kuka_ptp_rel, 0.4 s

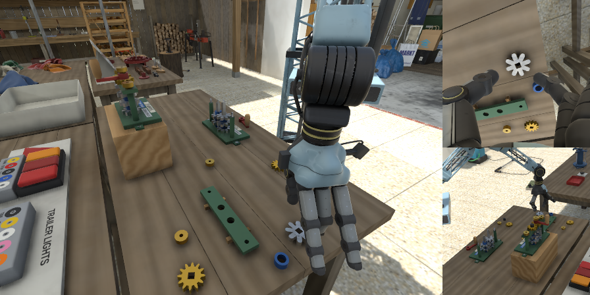R joints 4 44 5 88 -5 49 -25, 808 -5 73, 0 -1 -100, 88 48 -1, 61, tips 0 -43 176, 30 124 157, 0 41 178, -30 123 159. Torso joints 450. Base. Camera 1179 -36 436, -79 -31 -52, -36 93 -2

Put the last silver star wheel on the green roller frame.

PTP_REL {A1 -0.34, A2 1.70, A3 0.00, A4 -0.94, A5 -0.21, A6 -0.54, A7 -0.07}
GRIP(60.4)
